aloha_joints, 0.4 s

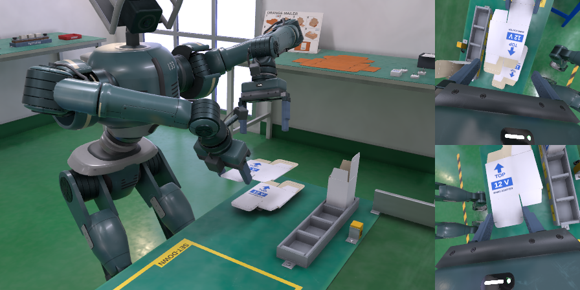R joints 112 34 -115 91 -40 58 -63, 475 -51 142, -12 56 -82, 98 20 0, 61. L joints 122 49 -104 121 -78 64 -8, 427 110 206, 31 -33 -89, -94 -23 -25, 110. Torso joints 254. Base. Camera 1119 -759 589, -65 66 -36, 71 70 1
[2.129, 0.860, -1.818, 2.112, -1.366, 1.115, -0.136, 1.00, 1.947, 0.594, -2.006, 1.595, -0.706, 1.008, -1.092, 0.56, 0.254, 0.000, 0.000, 0.000]

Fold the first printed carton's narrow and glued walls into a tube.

[2.068, 0.790, -1.758, 2.093, -1.628, 0.827, 0.033, 1.00, 2.068, 0.579, -1.983, 1.379, -0.653, 1.309, -1.181, 0.53, 0.253, 0.000, 0.000, 0.000]
